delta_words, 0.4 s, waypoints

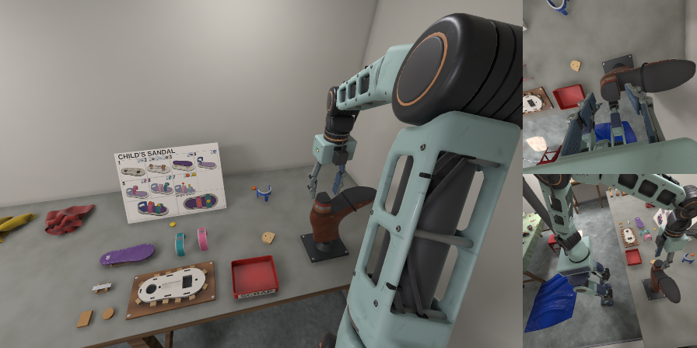R 196 481 539, 0 100 0, 98 0 22, 68. Base. Camera 782, 0 61 79, 100 0 0

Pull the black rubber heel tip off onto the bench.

R down 16 tipaway 0 B500500500
